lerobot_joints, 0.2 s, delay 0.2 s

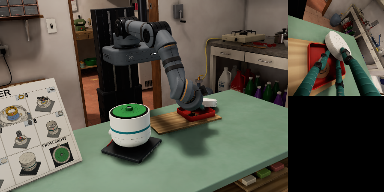R joints 20 -17 83 62 9 101 -97, 497 123 52, -54 67 -51, -34 39 86, 45. Torso joints 861. Camera 1381 -588 499, -84 43 -33, 47 88 -6
{"j1.pos": 20.0, "j2.pos": -17.3, "j3.pos": 83.4, "j4.pos": 62.4, "j5.pos": 8.9, "j6.pos": 101.1, "j7.pos": -97.4, "grip.pos": 35, "t1.pos": 860.8}

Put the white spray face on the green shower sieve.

{"j1.pos": 20.5, "j2.pos": -18.1, "j3.pos": 80.5, "j4.pos": 65.2, "j5.pos": 9.0, "j6.pos": 100.7, "j7.pos": -97.3, "grip.pos": 28, "t1.pos": 860.9}
